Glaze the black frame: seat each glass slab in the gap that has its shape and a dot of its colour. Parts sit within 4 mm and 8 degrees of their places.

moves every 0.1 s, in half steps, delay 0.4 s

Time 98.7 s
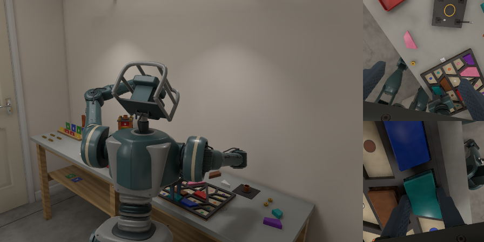C515 R502689565500600500436500423039e576629555 L458602625500600500599500514110e395569589

R500486500
R503474499500502500500
R510464499500506500500
R529460494500520500500
R556464489500538500500
R588476483500558500500
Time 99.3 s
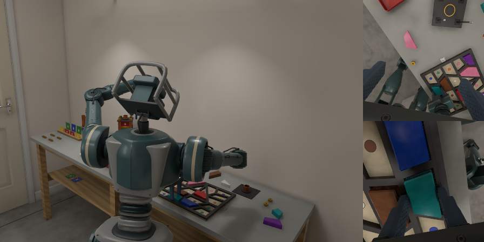C515 R502688565500600500436500423043e576628555 L458602625500600500599500514110e395569589

R613490475500574500500
R629498469500586500500
R636500466500592500500
R638500462500594500500
R638500458498594499500
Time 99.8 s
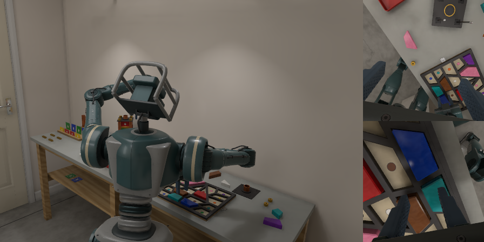C515 R514679563500600500418500443043e587623546 L457602625500600500599500514110e395569589

R636500454498594499500
R637500452500592500500
R634502448500592500500
R634500446498594499500e468460382
R631500442498594499500e463470403
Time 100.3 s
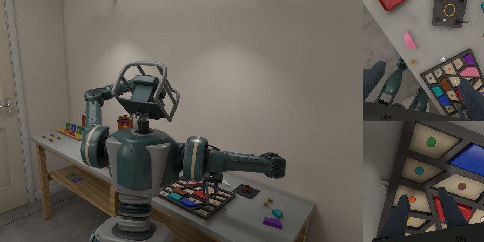C515 R545679555500600500401500512043e604614503 L458602625500600500599500514110e395569589

R631502439498592499500e463474414
R626502436498590499500e466480437
R616502437498584499500e471486452
R597506444499572497500e479490466
R574514456499554497500e488494481
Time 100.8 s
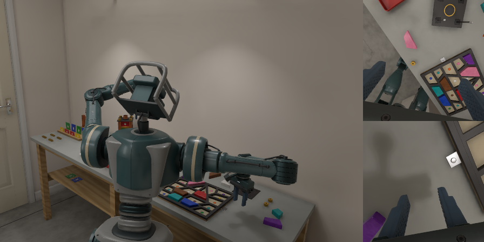C515 R581679541499600500444500583043e597603469 L457602625500600500599500514110e395569589

R550516472498536499500e497500493
R525516485500520500500
R509510496
hold
hold
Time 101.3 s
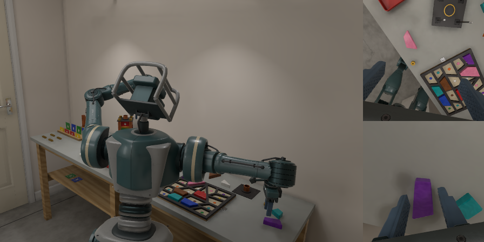C515 R612680524500600500518500598043e591599457 L458602625500600500599500514110e395569589

R500500500
hold
R500504500500500500508
R504512500
R505522499
R505532499
R503532499
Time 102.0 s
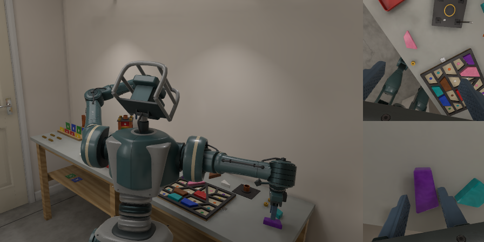C515 R616682522500600500527500596043e591599457 L458602625500600500599500514110e395569589

R500526500
R500516500
hold
hold
hold
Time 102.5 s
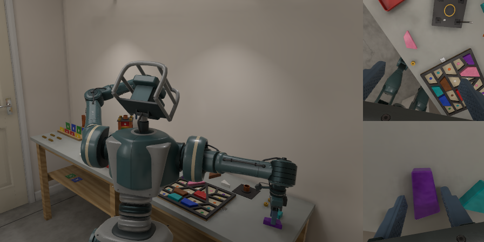C515 R617688522499600500527500596051e592600459 L458602625500600500599500514110e395569589

R500500500500500500460
R500500500500500500460
R500500500500500500460
R500500500498500499462
hold
hold
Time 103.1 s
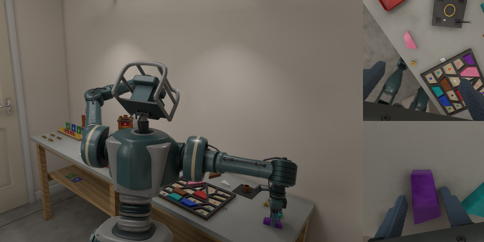C515 R617690522500600500527500596046e593600460 L458602625500600500599500514110e395569589

R499494502500502500500
R497486505500506500500
R490470513500518500500
R482454522500536500500
R474444536500556500500
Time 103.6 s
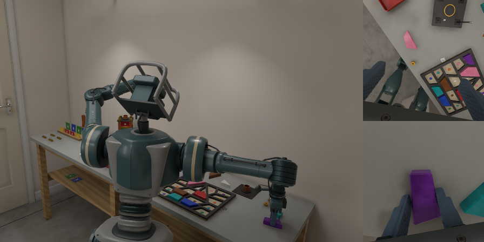C515 R617690522500600500527500596037e593600460 L458602625500600500599500514110e395569589

R465446546500574500500e507510511
R458458554498586499500e514516523
R454474556498592499500e519514535
R454490556498592499500e522514544
R454496556500594500500e522516549
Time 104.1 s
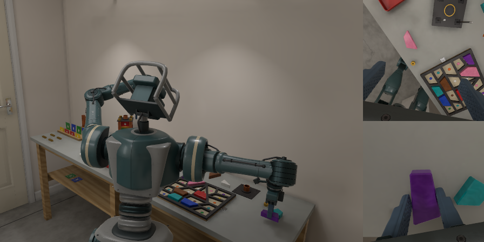C515 R614683526500600500545500590037e593599460 L458602625500600500599500514110e395569589

R456498557500594500500
R455500555500594500500
R454500556498592499500
R454500556498592499500
R456498557500594500500
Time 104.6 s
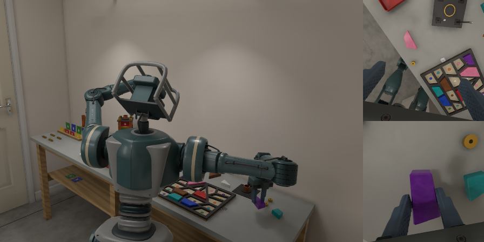C515 R603676540500600500595500532037e597603468 L457602625500600500599500514110e395569589

R457498556501594498500
R456500557499594497500
R454500556498594499500
R455500555500594500500
R457498556501594498500e501512568
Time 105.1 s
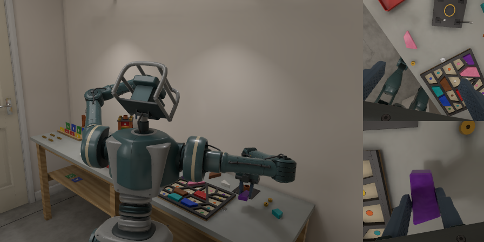C515 R590676556500600500583500444037e602607483 L458602625500600500599500514110e395569589

R457504556499590497500e498512569
R459510552500584500500e493512569
R465522542500572500500
R475530534500556500500
R482534522500538500500
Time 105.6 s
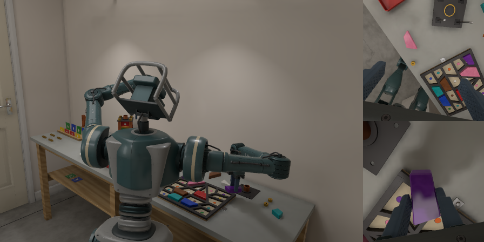C515 R578676571500600500513500401037e604612501 L458602625500600500599500514110e395569589

R491528511500520500500
R496518502500508500500
hold
hold
hold
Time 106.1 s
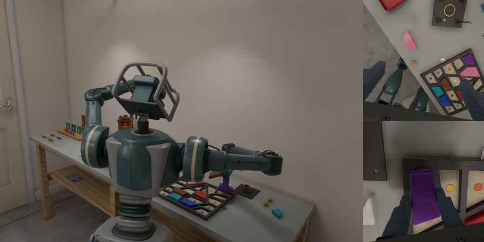C515 R570682582500600500457500410037e602616515 L458602625500600500599500514110e395569589

hold
R499502502
R498506503501502498500
R499512502
R500516500500500500500
R500516500
R500512500
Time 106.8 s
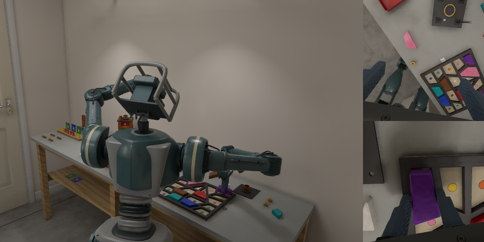C515 R569685582500600500454500411037e602617516 L458602625500600500599500514110e395569589

R500506500
hold
hold
R500500500500500500515
R500498500
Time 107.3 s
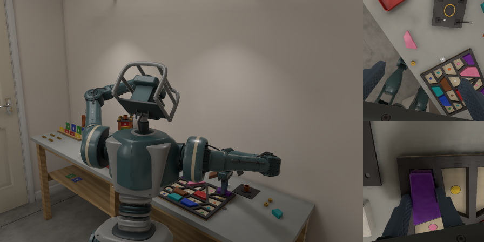C515 R569688582500600500453500412037e601618516 L458602625500600500599500514110e395569589

hold
R500496500
R500492500
R500484500
R504470498500496500500
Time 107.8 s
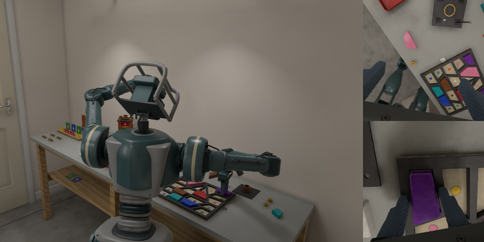C515 R569689582500600500453500412050e601618516 L458602625500600500599500514110e395569589

R510462492500488500500
R525462482500472500500
R542472474499452502500
R559484461499432502500
R572496450501416503500
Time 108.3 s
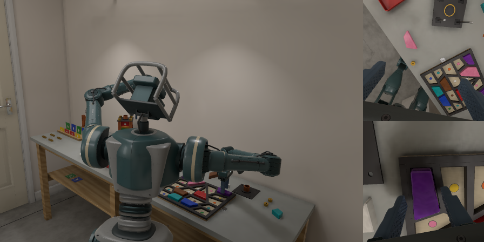C515 R569685582500600500454500411052e602617516 L458602625500600500599500514110e395569589

R578500445502408501500
R581500444500404500500
R580500446500402500500
R581502444502402501500
R581502444502404501500
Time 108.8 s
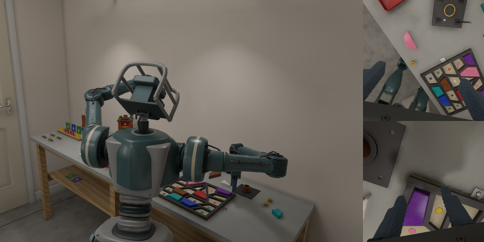C515 R581679574500600500500500400052e604613503 L458602625500600500599500514110e395569589

R583500445500404500500
R582500447500402500500
R580500446500404500500
R576502448502408501500
R570504451500416500500e493498473
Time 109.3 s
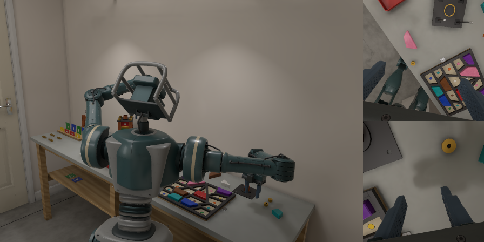C515 R603679559500600501576500435052e603608485 L458602625500600500599500514110e395569589

R556510462500432500500
R542514474500450500500
R525516482500470500500
R512512491500486500500
R504508498
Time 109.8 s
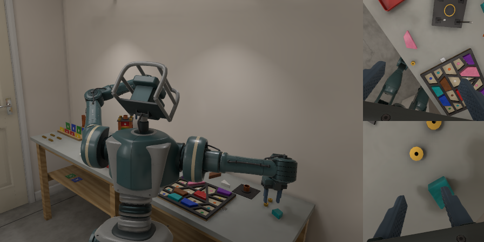C515 R623679545500600500599500512052e600605476 L457602625500600500599500514110e395569589

hold
hold
hold
R500508500
R500516500
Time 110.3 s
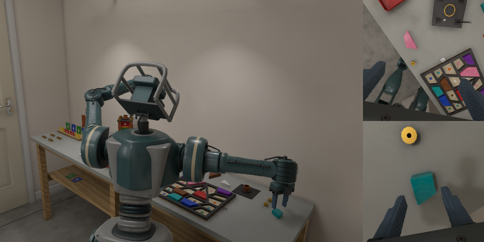C515 R629682541500600500593500537052e600605475 L458602625500600500599500514110e395569589

R500528500500498500500
R500534500
R500530500
R500522500
hold
R500504500
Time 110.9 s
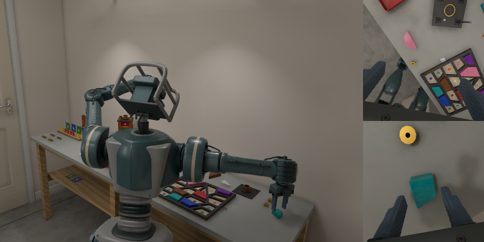C515 R629685541500600500593500537052e600605476 L458602625500600500599500514110e395569589

hold
hold
R500500500500500500460
R500500500500500500460
R500500500500500500460
R500500500500500500462
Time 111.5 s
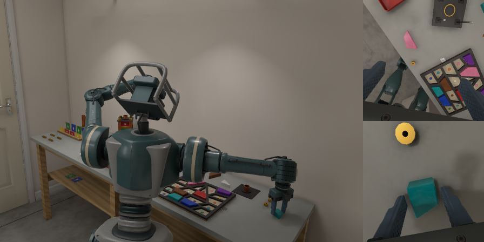C515 R629691541500600500593500537052e601606478 L458602625500600500599500514110e395569589

R500498500
R495490501
R484476507
R459460517500496500500
R431448526500492500500
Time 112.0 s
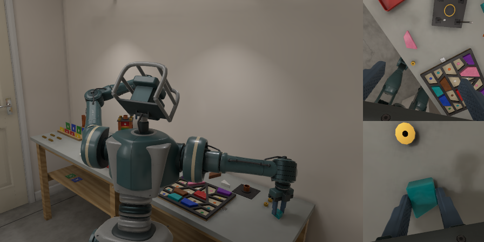C515 R629691541500600500593500537037e601606478 L458602625500600500599500514110e395569589

R399444535500488500500
R379450541500486500500
R367466545500486500500
R365482549499486502500
R363494548499486502500
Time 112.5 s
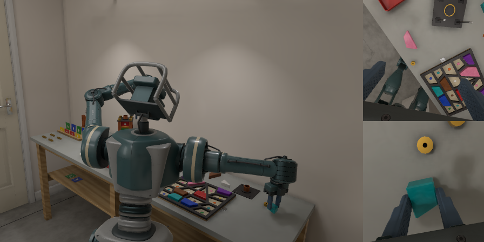C515 R621683544500600500592500540037e600605476 L458602625500600500599500514110e395569589

R363500548499486502500
R364500546500484500500e513526594
R363498548500484500500e507524612
R366498547500486500500e496522626
R366500547500486500500e483528635
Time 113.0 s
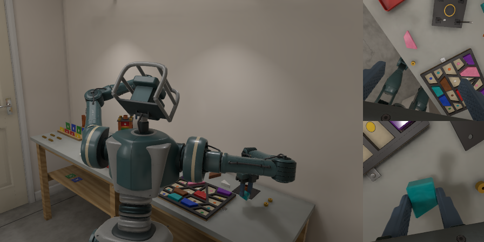C515 R591675555500600500587500550037e602607484 L458602625500600500599500514110e395569589

R366500547500486500500
R363500548500486500500
R365500549500484500500
R365500549502484501500
R368500548502486501500
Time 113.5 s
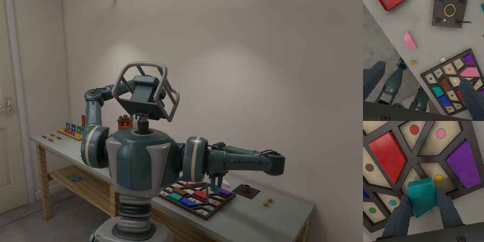C515 R551676569500600500579500562037e602615514 L458602625500600500599500514110e395569589

R369502547502486501500
R386508541500488500500
R405516533502488501500e419510561
R434528523502492501500e442508537
R460536516
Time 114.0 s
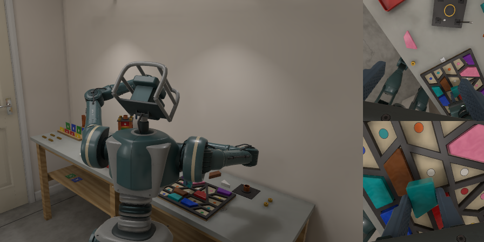C515 R516676581500600500570500572037e584622550 L458602625500600500599500514110e395569589

R481534507
R493522503
R500512500500498500500
hold
hold
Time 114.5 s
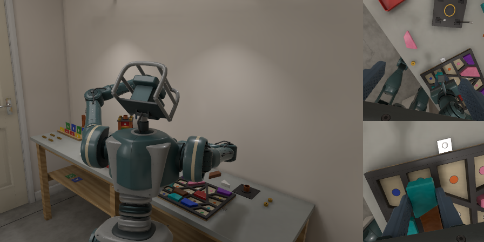C515 R494681589500600500564500577037e565625565 L457602625500600500599500514110e395569589

hold
R501502498
R501506498
R500512500
R500516500
R500518500
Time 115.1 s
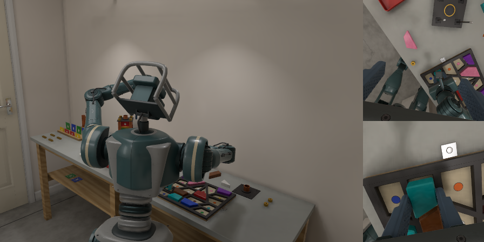C515 R493685590500600500563500578037e564627565 L458602625500600500599500514110e395569589

R500514500
R500508500
hold
hold
R500502500500500500510
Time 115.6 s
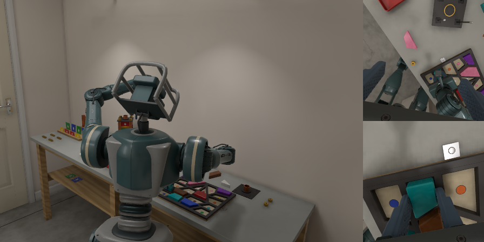C515 R493688589500600500563500577037e564628564 L458602625500600500599500514110e395569589

R500502500500500500504
R500500500
hold
R500494500
R500486500
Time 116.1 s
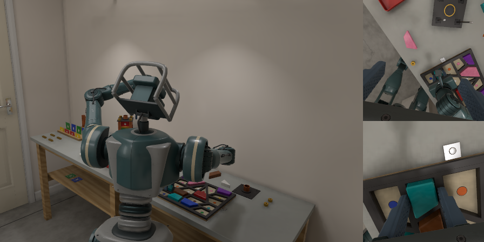C515 R493689589500600500563500577047e564629564 L458602625500600500599500514110e395569589

R504472500
R511458502500502500500
R526454507500508500500
R548458510500512500500
R564472511500516500500
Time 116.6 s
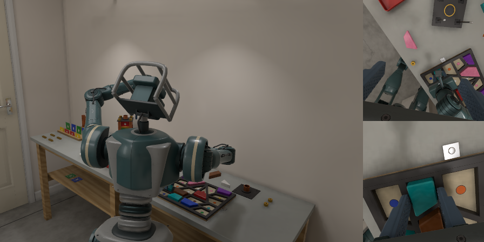C515 R493687589500600500563500578041e564628564 L458602625500600500599500514110e395569589

R570486512500518500500
R557496511500516500500
R535498507
R517500503500504500500
hold
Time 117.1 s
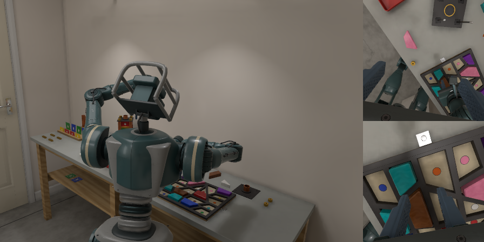C515 R504677591500600501570500571041e571623561 L458602625500600500599500514110e395569589

hold
hold
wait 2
B501502501
B502506503
B504511505
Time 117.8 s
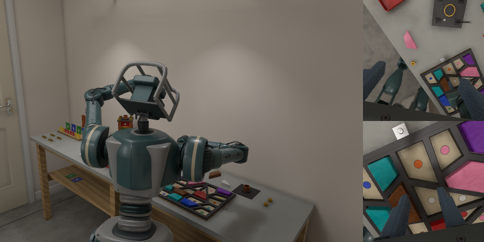C515 R511677593500600501575500567041e577622557 L457602625500600500599500514110e395569589

B506515507
B508519509
B510523512
B511527513
B512530515
B513533516
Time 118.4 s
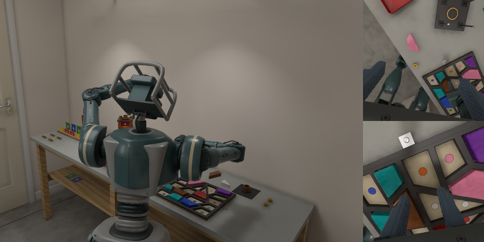C515 R506677596500600501574500568041e573622560 L452602627500600500599500515110e390569590

B515535517
B515537518
B516538519
B516539519
B516539519
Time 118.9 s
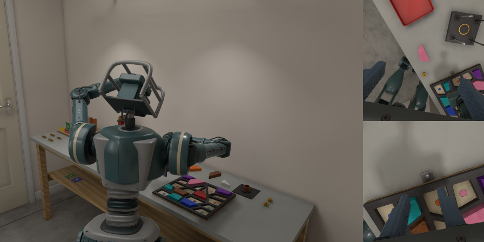C515 R489677606500600501570500571041e557622574 L433602635500600500598500520110e373569595

B516539520
B516539520
B516538519
B515537518
B514535517
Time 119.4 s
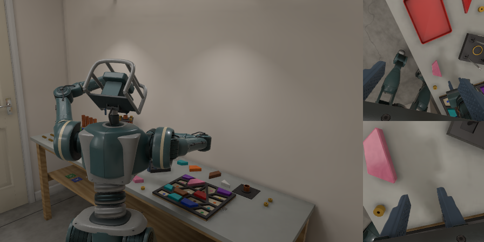C515 R463677620500600501565500576041e534622592 L406602645500600500596500527110e349569601

B513532515
B512528514
B510525513
B509522511
B507518509
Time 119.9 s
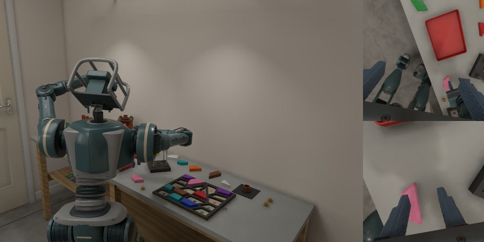C515 R437677631500600500560500580041e509622609 L379602652500600500594500534110e325569604

R500500500 B506514507
B504510505
B502505502
hold
hold
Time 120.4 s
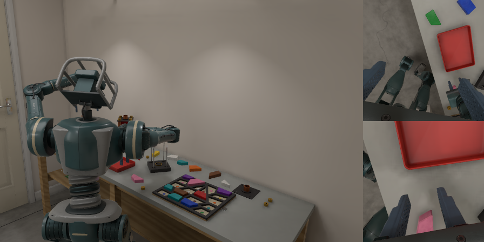C515 R420677637500600501556500583041e493622618 L361602656500600500593500538110e309569606

hold
hold
R504490505500500500511
R513476513498500499500
R531460533
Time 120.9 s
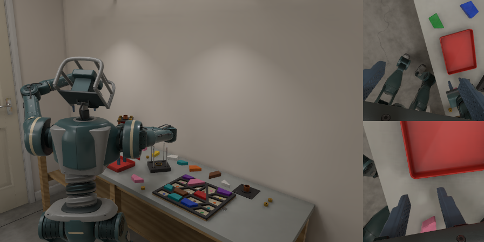C515 R417677638500600501556500583041e490622620 L357602656500600500592500538110e306569606

R549450553
R568444581
R579448604
R584464616500502500500
R586482620
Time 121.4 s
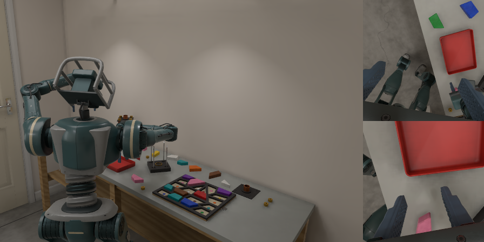C515 R420673641500600500556500583052e492619619 L357602656500600500592500538110e306569606

R589492620
R592498614
R603500605503500499500
R614500593
R628500566
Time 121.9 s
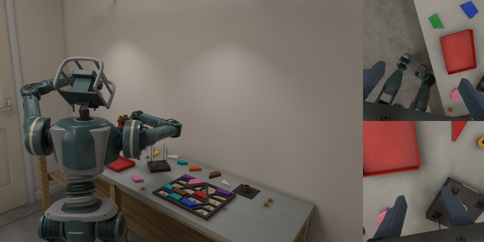C515 R440662667500600499556501583052e496613618 L357602656500600500592500538110e306569606

R637504537
R643518500503502499500
R640534473
R628554451
R610564443
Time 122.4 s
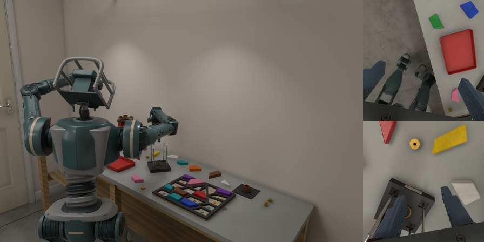C515 R468662692499600499556501583052e491611621 L357602656500600500592500538110e306569606

R583568448498500499500
R560562459
R532548475
R516532486
R505516496
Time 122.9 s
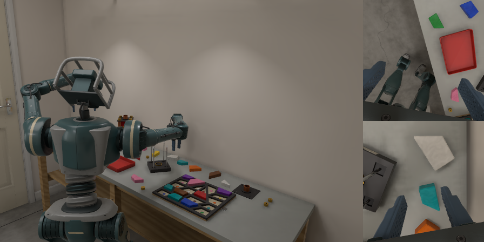C515 R503672684500600500557500582052e507615609 L357602656500600500592500538110e306569606

hold
hold
hold
R497504505
R496510507
